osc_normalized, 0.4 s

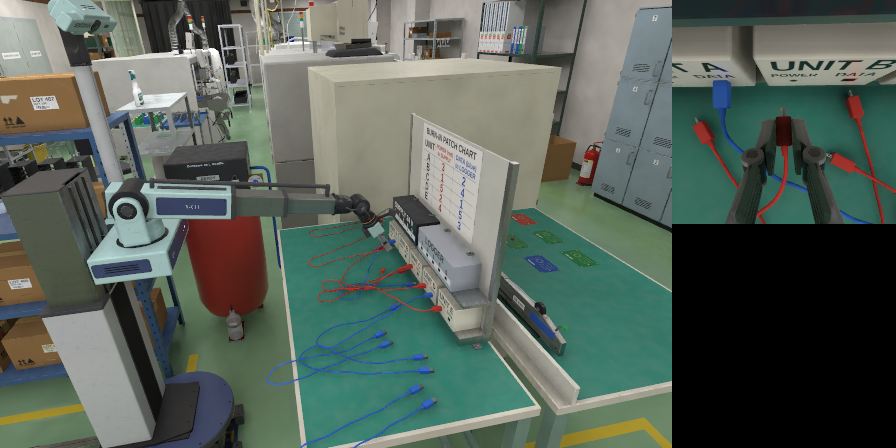R 924 73 76, 50 2 -86, 3 -100 -1, 14. Base. Camera 505 -1264 861, 14 89 -44, 98 -18 -4

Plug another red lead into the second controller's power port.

[0.008, -0.009, -0.008, 0.000, 0.000, 0.000, 1.00, 0.000, 0.000, 0.000]
